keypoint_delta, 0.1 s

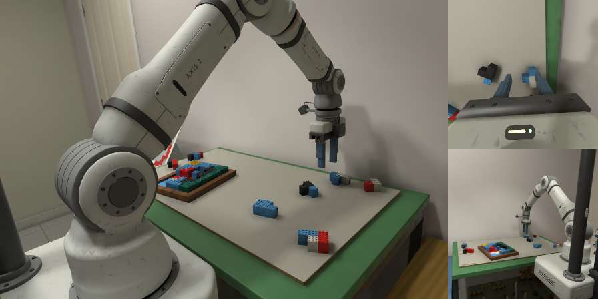R 279 286 793, 0 100 -1, 78 0 62, 50. Base. Camera 363, -2 27 96, 100 8 0

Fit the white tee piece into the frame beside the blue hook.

R526511490497500502498501500 B500500500
